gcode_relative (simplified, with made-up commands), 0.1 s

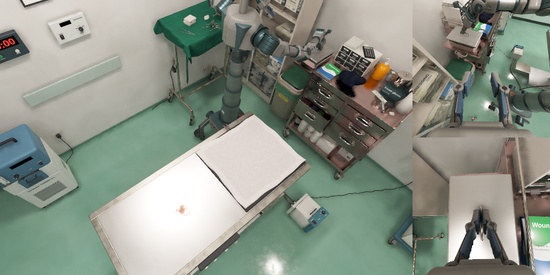R 746 -148 186, 57 5 -82, 10 -99 1, 5. L 445 182 385, 34 -73 -59, -91 -41 -1, 40. Base. Camera -964 -1092 1453, 30 46 -84, 85 -53 2

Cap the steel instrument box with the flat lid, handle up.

T1 G91 G1 X2.3 Y-0.3 Z-6.1 A0.0 B0.0 C0.0 S0.0
